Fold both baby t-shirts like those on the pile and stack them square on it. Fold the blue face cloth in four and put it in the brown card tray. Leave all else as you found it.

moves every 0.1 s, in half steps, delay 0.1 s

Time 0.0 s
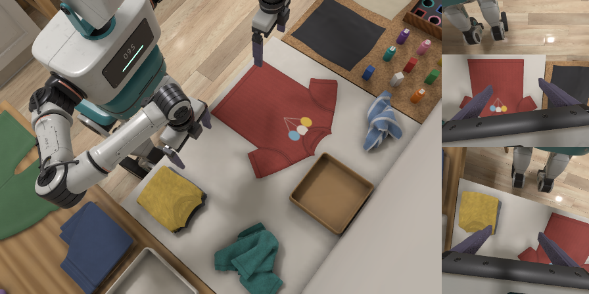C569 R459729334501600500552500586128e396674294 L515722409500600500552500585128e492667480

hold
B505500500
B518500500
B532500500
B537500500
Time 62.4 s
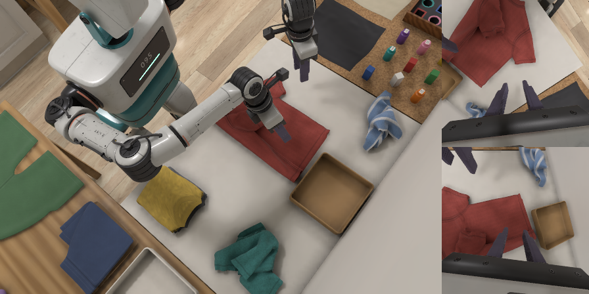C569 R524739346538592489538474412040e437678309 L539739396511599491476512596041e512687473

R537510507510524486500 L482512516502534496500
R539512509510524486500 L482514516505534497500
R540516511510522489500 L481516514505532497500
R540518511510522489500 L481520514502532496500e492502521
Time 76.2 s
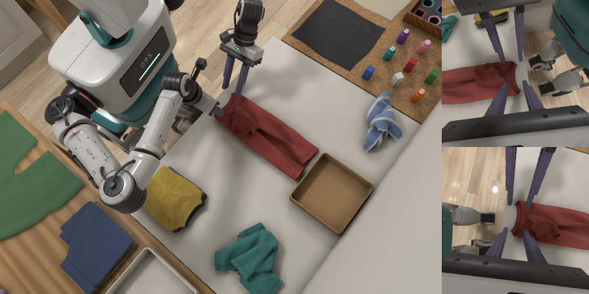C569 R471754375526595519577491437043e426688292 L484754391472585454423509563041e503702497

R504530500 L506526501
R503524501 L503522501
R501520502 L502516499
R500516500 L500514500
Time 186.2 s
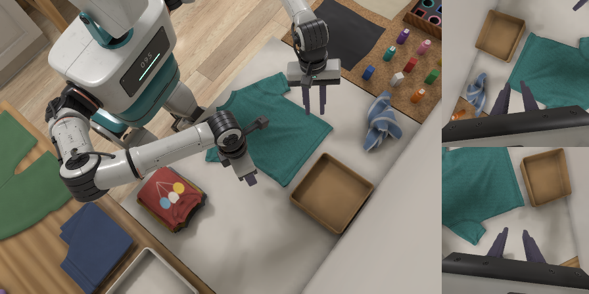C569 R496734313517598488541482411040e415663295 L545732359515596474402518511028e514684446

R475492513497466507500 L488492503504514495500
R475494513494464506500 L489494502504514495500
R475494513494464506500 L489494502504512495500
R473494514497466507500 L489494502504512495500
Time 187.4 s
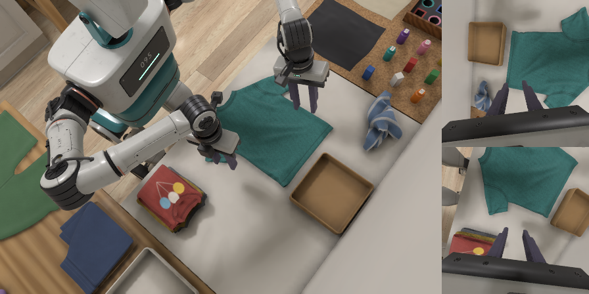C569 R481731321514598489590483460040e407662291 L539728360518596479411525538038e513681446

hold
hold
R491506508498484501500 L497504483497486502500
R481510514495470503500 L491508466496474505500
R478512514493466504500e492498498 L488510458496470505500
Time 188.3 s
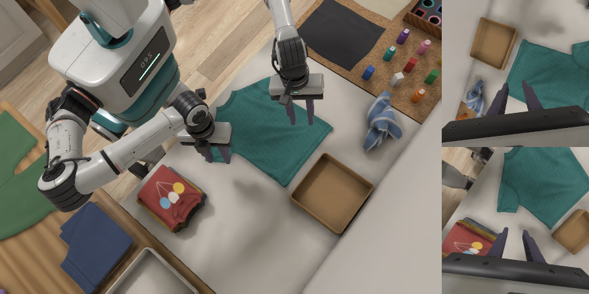C569 R476734325514598488598484491040e405663290 L535731350519596480403521511038e512681436

R483516511495466503500 L487518461496470505500
R484518512493466504500 L489518462495470503500
R484518512493466504500 L487518463495468503500
R486518511495464503500 L486518462494468506500
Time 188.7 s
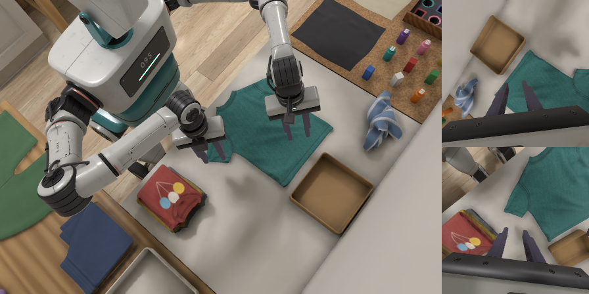C569 R472737327515598487598487514040e405665288 L533734342519596482402518490038e509682426

R485520509495464503500e498504497 L485520460494470506500
R487520510493466504500 L486522462496470505500
R489518509495468503500 L486522462496470505500
R489522509496472505500 L485522460493470504500
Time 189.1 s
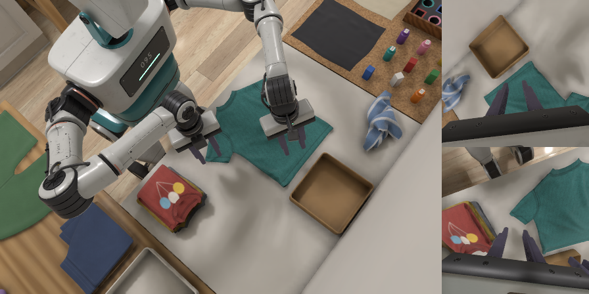C569 R469741330516598487591491541040e405666287 L530739333520597483407513466038e506684417

R489524509496476505500 L481526458493472504500
R489526509497476502500 L480530456496472505500
R491526508497478502500 L480530453496472505500
R490528506497478502500 L480532456493474504500
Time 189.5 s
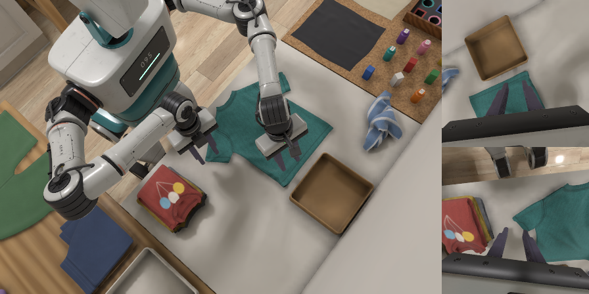C569 R467747332516598487579495561040e406669286 L525745323519597484418507443038e501687407

R493528507498478504500 L482534464493474504500
R495526503498478504500 L487532471496474505500
R497526502497480502500 L492530479496476505500
R497526502498488501500e506506501 L496530490497484502500
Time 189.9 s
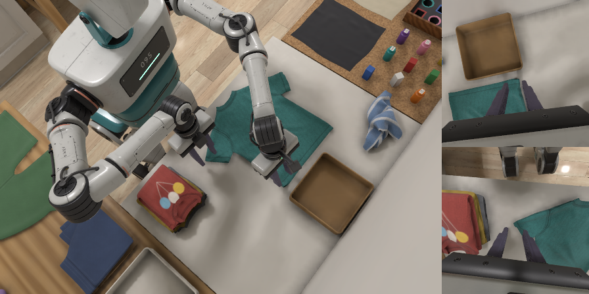C569 R465753333516598487567499574040e407672286 L521752315519597485431502427038e494692399

R499526503 L500528500
R500524500 L500526500
R500522500 L502522499
R500518500 L500518500
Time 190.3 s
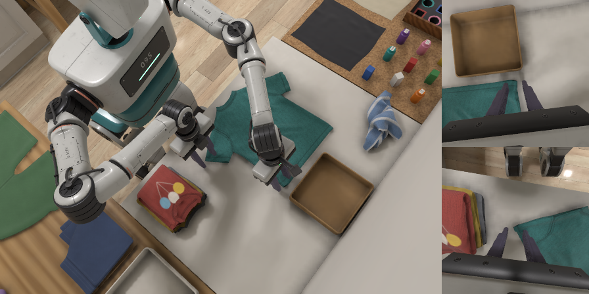C569 R464759334516598487563500578040e409674286 L521759314519597485437500423038e494695398

R500514500 L500514500
R500510500 L500510500
R500508500 L500508500
hold
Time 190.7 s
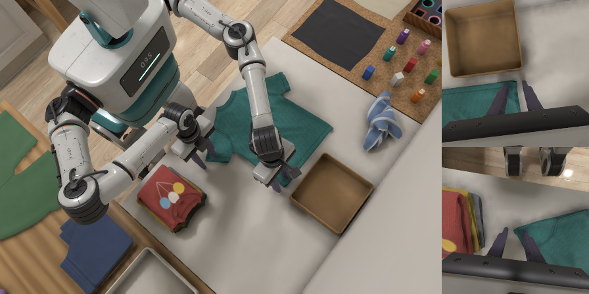C569 R465762334516598487563500577040e409675285 L521762314519597485437500423038e494697398

hold
R501504502498500501493 L501502502500500500494
R502504503498500501486 L502502503500500500487
R505504504 L505502504
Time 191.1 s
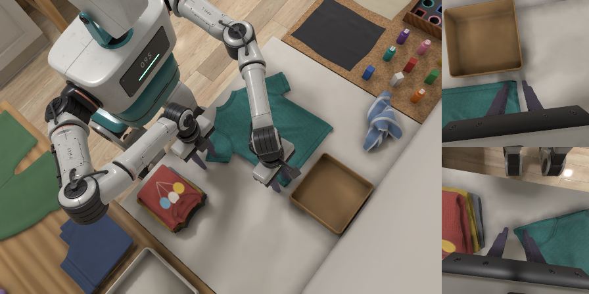C569 R465762334516598487563500578040e410675285 L521762314519597485437500423038e494697398

R504504502500500500483 L505502504500500500481
R502504503 L503502505
R503504505501500502493 L505502504500500500494
R506504506 L506502506
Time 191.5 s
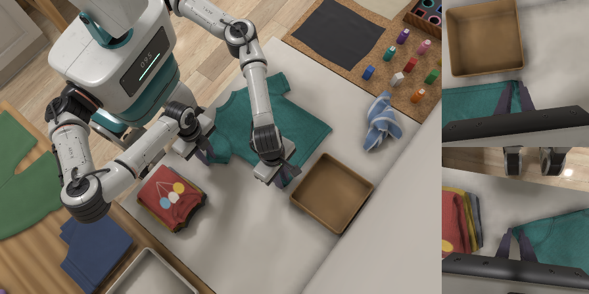C569 R465762335517598487563500578020e411675286 L522762315519597485436500423019e495697399

R504504507500500500494 L506502506501500502494
R504504507500500500494 L507502507501500502494
R504504507500500500495 L506504506500500500495
hold
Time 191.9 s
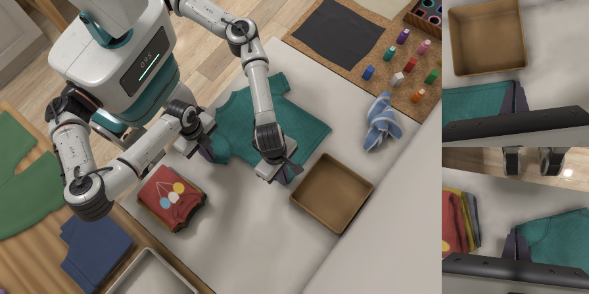C569 R466762336516598487563500578004e412675287 L523762316519597485436500423004e496697400

hold
hold
hold
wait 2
R507486507497500499500 L504496502
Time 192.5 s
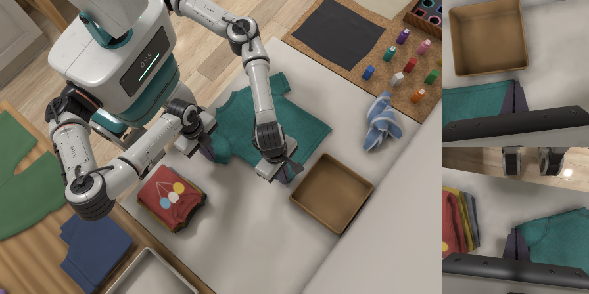C569 R467762337517598487563500578002e413675287 L523762316519597485436500423003e497697401

R512466516496500498500 L505490504
R517458520497500495500 L503486505
R518460522497500495500 L503486505
R520464525497500495500e518472529 L506488506
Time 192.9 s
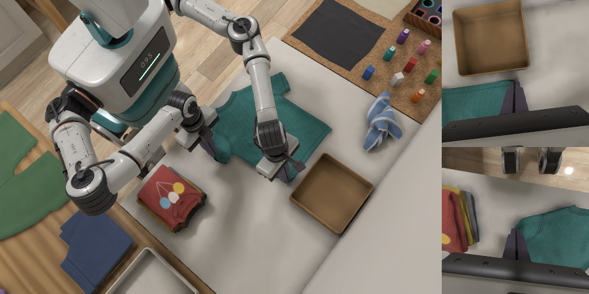C569 R469756339519597485563500578002e415672290 L524760317519597485436500423003e497696401

R522468529495500496500 L507490507
R526470531495500496500 L505490509
R529470536497500495500 L507490507
R532472541497500495500 L509492511
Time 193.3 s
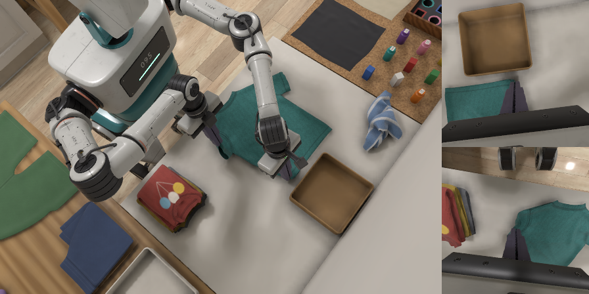C569 R473750345521596482563500578002e420667297 L525758319519597485436500423003e498694403

R534474543497500495500 L510492513
R536480543497500495500 L510494513
R536488543497500495500 L510496513
R535498544497500495500 L510500513
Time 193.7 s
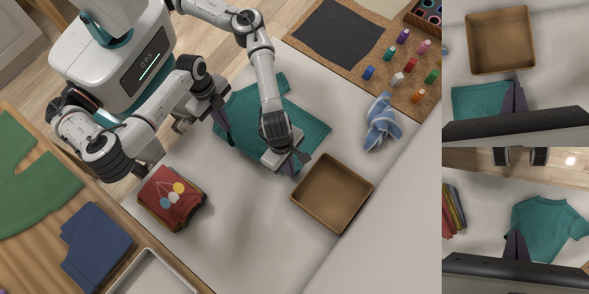C569 R482743355525595479563500578002e427664306 L527756321519597485436500423003e500693405

R534508543 L509502511
R535516542498500497500e531504547 L509504511
R535522542e532508548 L509504511
R531524539498500497500e530512545 L509504511
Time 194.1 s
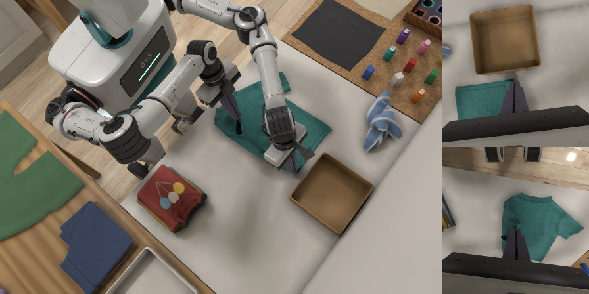C569 R489745364527593477563500577002e434664317 L529756324519597485436500423003e502693408

R529528536 L508506509
R527532533 L508508509
R525536529 L508508509
R520540525 L505510509
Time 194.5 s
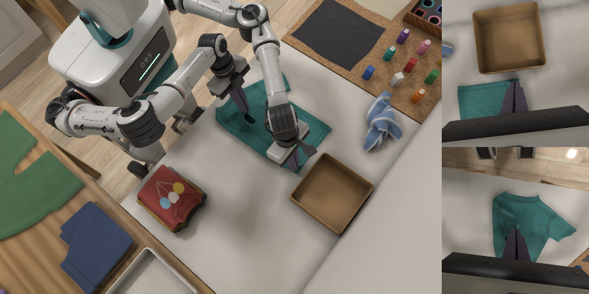C569 R496751373528593476563500577002e441668326 L531758326519597485436500423003e503694410

R516540523 L504510507
R510524513 L505506504
R502508503
R500500500
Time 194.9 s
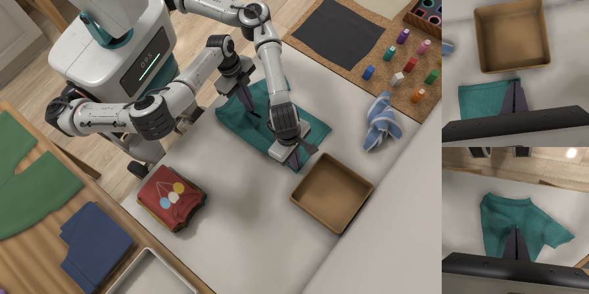C569 R499758377528593476563500577002e445673331 L532759327519597485436500423003e505695411

hold
hold
L503498505
L508496509
L508496509
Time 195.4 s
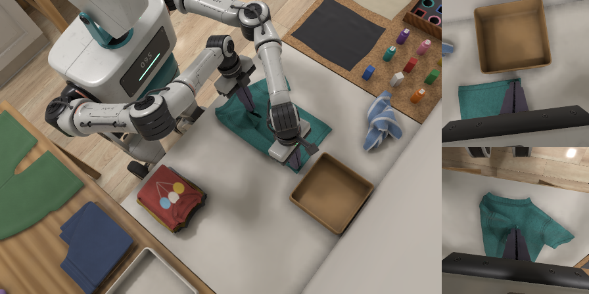C569 R500758377529593476563500577002e445673331 L532759328519597485436500423003e505695412

R501500502 L505498509
Re504512495
Re507526489
R501500497499500498520e508532486 L502500499500500500519
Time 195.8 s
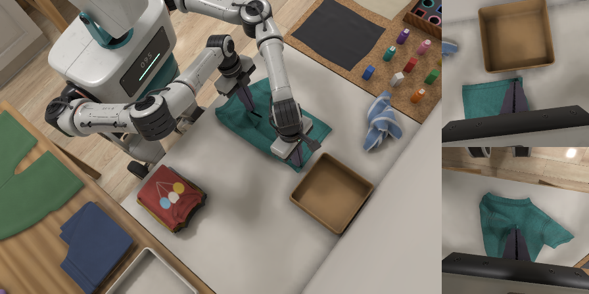C569 R500758377529593476563500577002e445674331 L534759330519597485436500423003e506694414

R502500499e506522491
R502502503500500500500 L501500502
R508502509 L504502507
R511500514 L508502509
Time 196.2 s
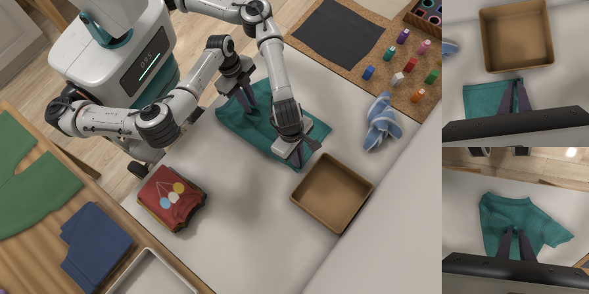C569 R500758377529593476563500577022e446678329 L534759330519597485436500423021e506694414

R515498517 L510500513
R519500519 L512498516
R519500519 L516498518
R516498514 L516498518
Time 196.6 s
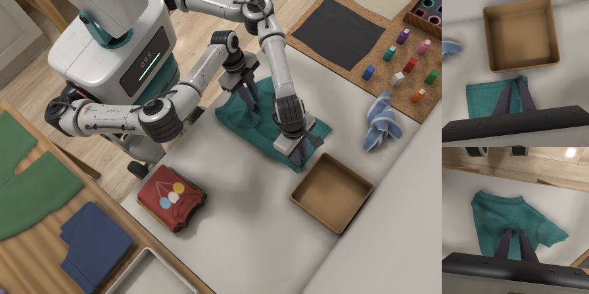C569 R503758381529593476563500577022e448679333 L536759332519597485436500423022e507694416

R506484506 L513484518
R496468500 L512466519
R488446496 L514444522
R482430494 L515430524
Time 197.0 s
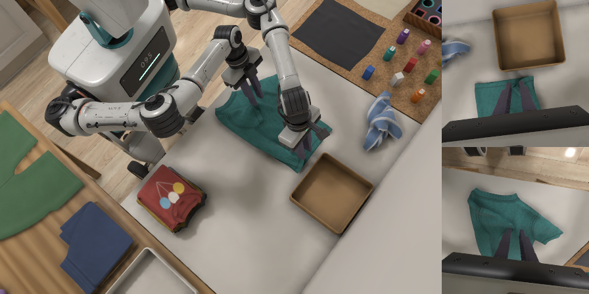C569 R505755383529593476563500577022e448678335 L539755336519597484436500423022e509692420

R487448494 L509446515
R493480497 L501478506
L501500502
hold
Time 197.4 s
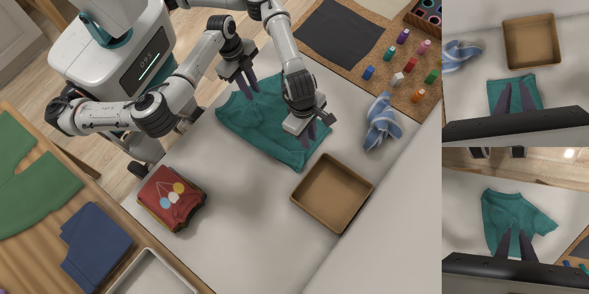C569 R502744382529593476563500578022e446673333 L541744340519597485436500423022e509687422

R499500498500500500503 L501500502500500500503
R487496482504512500500 L511496514502510499500
R471492461508524497506 L524490532506524499506
R463488452511530498500 L530486540508532497500
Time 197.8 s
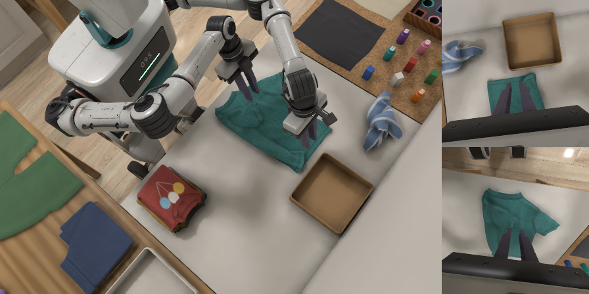C569 R501744380529593476566499575022e445673331 L542744341519597485434501425022e509687424

R462486450512532497503 L531486542508534497503
R468486452512534497500 L527488544506534499500
R469488453511534498503 L526488543506534499503
R474490457511532498500 L523490540508532497500
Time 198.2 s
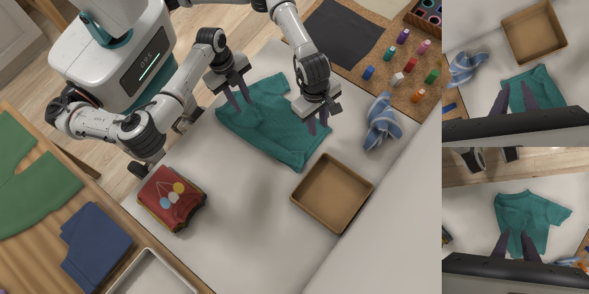C569 R493741369526594479582490557031e439670319 L549741351516598485417506444031e512687430

R477490460511532498503 L520490540508532497503
R482492464511532498500 L518492536508534497500
R488494470511532498503 L517494534508534497503
R495496477511532498500 L513496532508532497500
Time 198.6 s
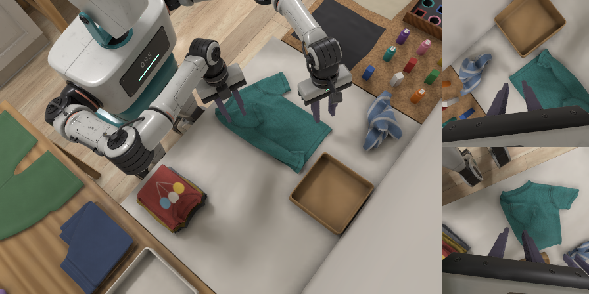C569 R488739361523595481593485534037e434670310 L554739359515598487406510467037e513686436

R498498482511532498500 L510496531508532497500
R504498488511530495500 L506498529508534497500
R511500491510528494500 L504500526506534499500
R515500491510528494500 L502500527505532497500
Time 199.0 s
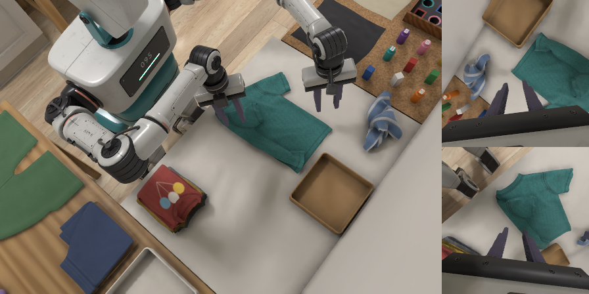C569 R488738357521596483597481512040e431670306 L556738365514598489401513489040e514686440

R518500491510528494500 L500500531505532497500
R523500491509528492500 L496500531505534497500
R525500491509528492500 L494500532506534499500
R529500489509526492500 L494500532504532500500
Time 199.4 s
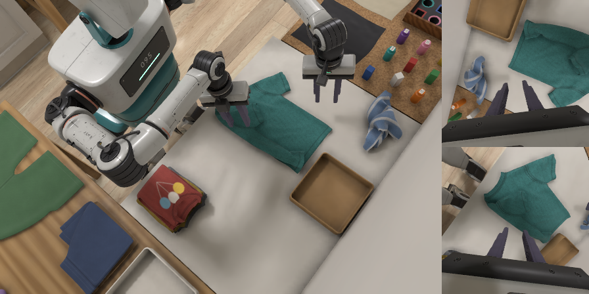C569 R492738354523596487596475486040e430671304 L556738372513598489403515519040e515686446

R531500490509526492500e497498499 L491500531503532498500
R533500489509528492500 L489500532505534497500
R534498491511528491500 L488500533505534497500
R536500490511526491500 L487500532506532499500
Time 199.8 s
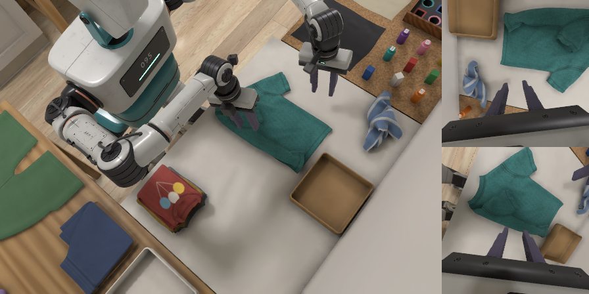C569 R498738352526596489589472465040e430671304 L554738380512599489411516543040e515687454

R538500489509526492500 L484500531506532499500e497496533
R537500491509528492500 L484500531504534500500
R538500493509528492500 L484500531503534498500
R540500492509528492500 L481502530505532497500
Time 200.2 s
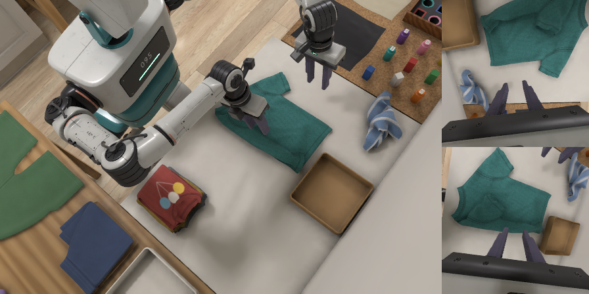C569 R507738350529595490578470445040e432673305 L551738387512599490426515565040e515687461

R540500492509528492500 L482500528506532499500
R536500494509526492500 L483500525506534499500
R536500494511526491500 L481500523505534497500
R536500497511528491500 L480500522505532497500
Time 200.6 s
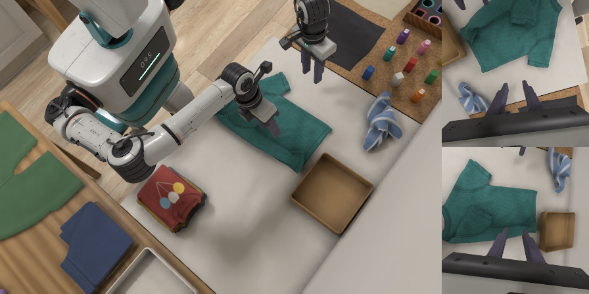C569 R515738348533594491562471427040e435675307 L547738393511599491445514582040e514688468

R536500497509528492500 L479500520504532500500
R535502500508526490500 L481502519504534500500
R534502502510522489500 L482504516505534497500
R535504504512522488500 L481506514504534495500
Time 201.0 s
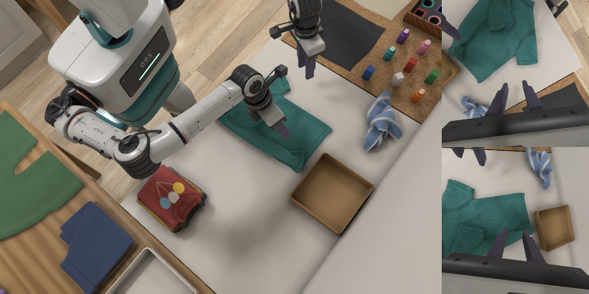C569 R523738348537592491544474414040e437676310 L542738397511599491468512594040e513689473

R535508504510522486500 L481508514502532496500
R536512508509522488500 L482512516503532498500
R540512511509522488500 L482514516505534497500
R540516511512522488500 L482516513504534495500
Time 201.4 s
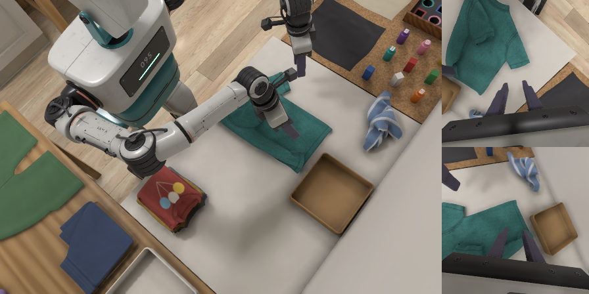C569 R531740349543590491526478406040e440678313 L538740401512599491494510599040e511690478

R541518512512522488500 L482518513502532496500e492504521
R542518514509522488500 L481520514503532498500e490500522
R541520517509522488500 L481520514504534495500e492508521
R542522519510520486500 L482522513504534495500e494514518
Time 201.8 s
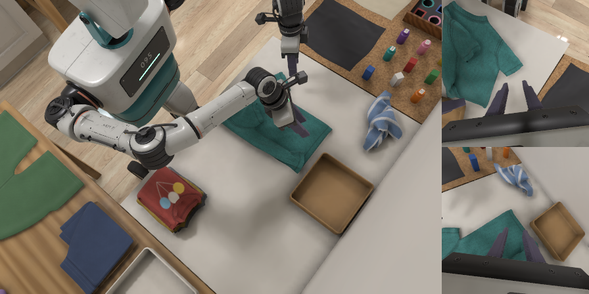C569 R539743351549587490510483402040e444682318 L535744403512599490516508598040e510691482

R544522518510520486500 L482524513503532498500e493510519
R543524520510522489500 L482526513503532498500
R544524522510522489500 L482526513504534495500
R544524522509522488500 L481526512504534495500
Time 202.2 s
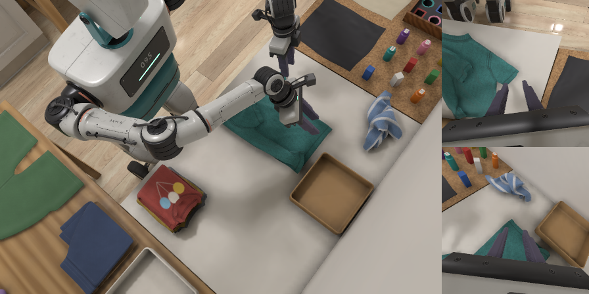C569 R548748355555583489493491401040e448687326 L531749406513599490541504591040e508694487

R543524520509522488500 L482526509502532496500
R528516515506514491500 L488518507502522499500
R511506507
hold
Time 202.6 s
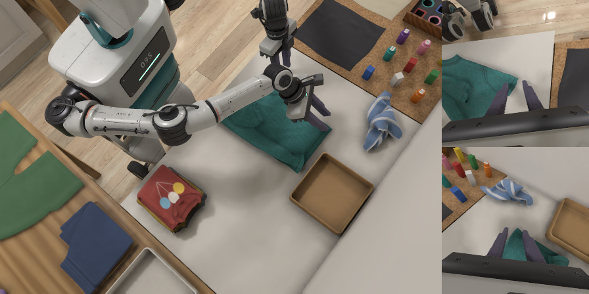C569 R558754360559579485476500403040e452693336 L527755409514598489563500578040e506696490

hold
R501510497500500500500 L502512499
R501520497 L501524497
R501522497 L501528497
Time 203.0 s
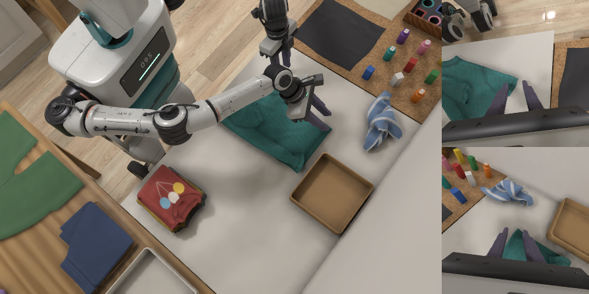C569 R558755360560579485476500403040e452694336 L527755409513598489563500577040e506697490

R502520499 L501522497
R500516500 L500516500
R500514500 L500514500
R500510500e501514497 L500512500
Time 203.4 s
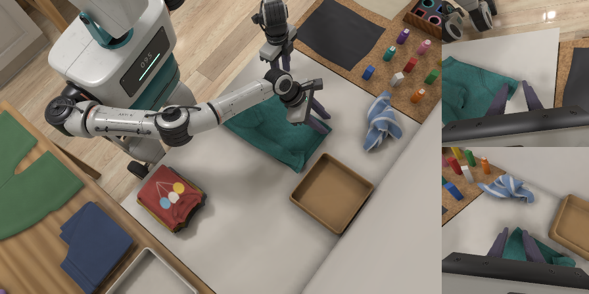C569 R558759360560579485476500403040e452696336 L527761408513599489563500577040e507698490

R500510500e500518496 L500510500
Re502510499 L500506500
hold
hold
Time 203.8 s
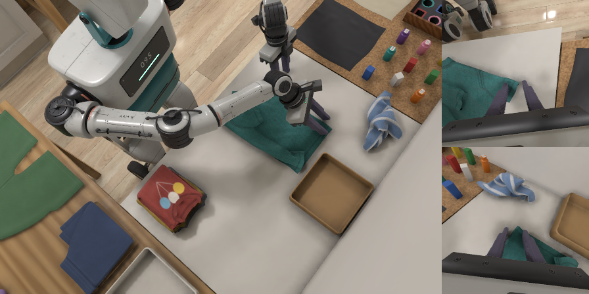C569 R558761360560579485476500403040e452699336 L527762408513598489563500577040e507699490

hold
R499504498500500500493 L500504500502500499494
R500502496500500500487 L499504498502500499487
L497504495
R499504494500500500480 L495504496500500500480
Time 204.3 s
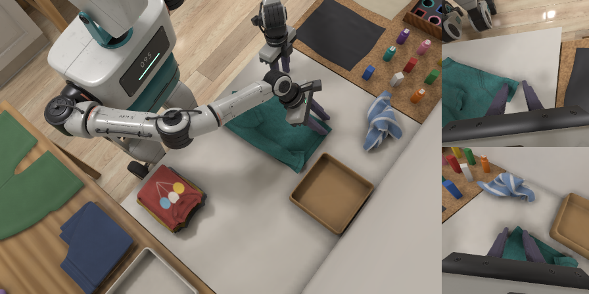C569 R558761360560579485476500403040e452699335 L527762408514598489563500577040e507699490

R497504492 L495504496
R499502494501500502490 L495504496501500502494
R499502494 L495504496
R499504494500500500493 L495504496500500500493
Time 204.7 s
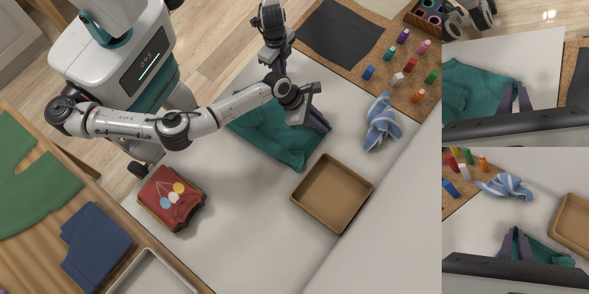C569 R558761358560579485476500403013e452698334 L526762407514598489563500577013e507699489

R499502491500500500493 L493504493500500500493
R498502489 L493504493
hold
hold
